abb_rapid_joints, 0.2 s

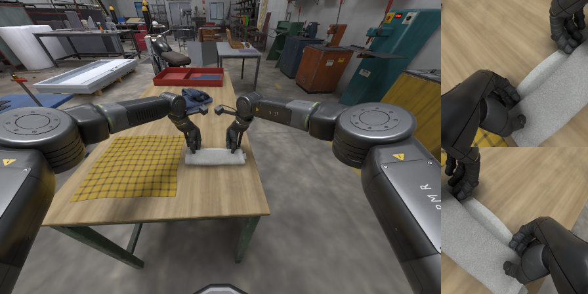R joints 110 12 -114 55 -68 62 -151, 637 -52 833, -41 7 -91, 89 22 -39, 25, tips 15 27 124, 21 67 125, 4 67 125, -13 66 122, -27 68 109. L joints 110 19 -113 58 111 -63 25, 638 103 833, -41 -7 -91, -89 22 39, 26, tips 15 -26 124, 21 -67 125, 4 -67 125, -13 -68 122, -27 -69 109. Torso joints 181. Base. Camera 168 0 1270, 74 -1 -67, -1 -100 0
T_ROB_R: MoveAbsJ [109.9,12.0,-114.2,54.6,-67.6,62.2,-151.3], vmax, fine, tool0;
T_ROB_R: g_MoveTo 24.6;
T_ROB_R: Set_thumb [15.0,27.3,124.1];
T_ROB_R: Set_index [20.9,66.6,125.2];
T_ROB_R: Set_middle [4.0,67.1,125.1];
T_ROB_R: Set_ring [-12.6,65.6,121.9];
T_ROB_R: Set_little [-27.3,67.5,109.5];
T_ROB_L: MoveAbsJ [109.8,18.8,-113.0,57.9,111.2,-62.6,25.3], vmax, fine, tool0;
T_ROB_L: g_MoveTo 25.7;
T_ROB_L: Set_thumb [15.2,-26.3,124.3];
T_ROB_L: Set_index [20.9,-66.9,125.3];
T_ROB_L: Set_middle [4.3,-67.1,125.2];
T_ROB_L: Set_ring [-12.7,-67.5,121.6];
T_ROB_L: Set_little [-27.5,-69.3,109.5];
Set_torso [181.5];
Set_base [0.0,0.0,0.0];

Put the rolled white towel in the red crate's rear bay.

T_ROB_R: MoveAbsJ [110.0,11.9,-114.4,54.4,-68.7,60.6,-151.2], vmax, fine, tool0;
T_ROB_R: g_MoveTo 21.5;
T_ROB_R: Set_thumb [15.0,26.3,124.1];
T_ROB_R: Set_index [20.9,66.6,126.2];
T_ROB_R: Set_middle [4.0,66.1,125.0];
T_ROB_R: Set_ring [-12.6,67.6,122.0];
T_ROB_R: Set_little [-27.3,69.5,109.5];
T_ROB_L: MoveAbsJ [109.7,18.6,-112.8,57.3,110.1,-61.2,25.1], vmax, fine, tool0;
T_ROB_L: g_MoveTo 25.4;
T_ROB_L: Set_thumb [15.4,-26.0,124.1];
T_ROB_L: Set_index [20.9,-66.3,125.3];
T_ROB_L: Set_middle [4.3,-67.8,125.7];
T_ROB_L: Set_ring [-12.1,-67.4,121.8];
T_ROB_L: Set_little [-27.8,-68.6,108.9];
Set_base [0.0,0.1,0.0];
